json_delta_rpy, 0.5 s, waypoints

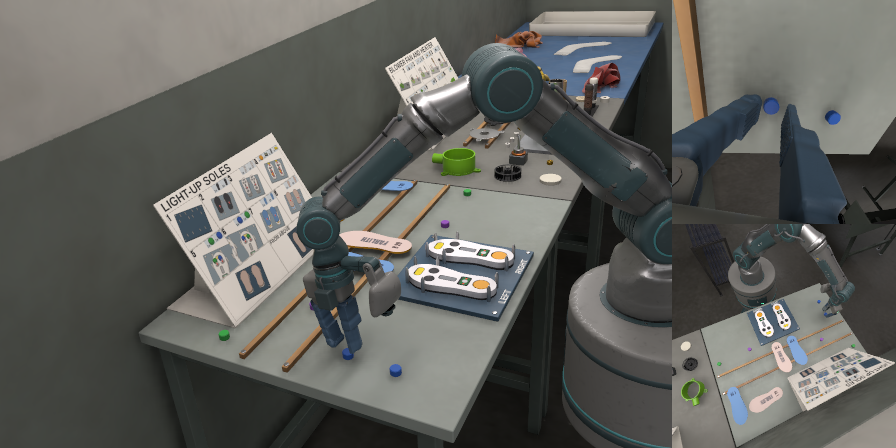R 408 434 837, -17 -2 -98, -98 -12 17, 29. Base. Camera -283 1122 1594, 63 -62 -46, -73 -67 -10

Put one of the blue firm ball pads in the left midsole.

{"arm": {"position": {"x": 4.3, "y": 0.9, "z": -21.4}, "rotation": {"roll": 0.2, "pitch": -0.1, "yaw": 0.0}}, "base": {"forward": 0.1, "left": -0.1, "turn_left": 0.0}}
